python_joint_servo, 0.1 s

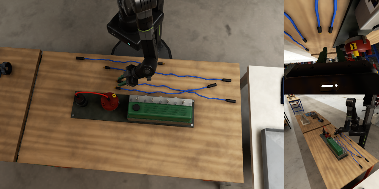R joints -56 43 111 -58 58 -27, 434 206 100, 49 -54 -68, 76 64 4, 28. Torso joints 466. Base. Camera 759 653 1434, -24 -21 -95, -59 81 -4
arm.servo_j([-0.975, 0.753, 1.942, -1.011, 1.005, -0.464])
arm.gripper.move(0.028)
torso.move(0.466)
base.move(0.000, 0.000, 0.000)

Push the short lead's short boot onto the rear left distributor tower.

arm.servo_j([-0.992, 0.885, 1.943, -1.139, 1.049, -0.351])
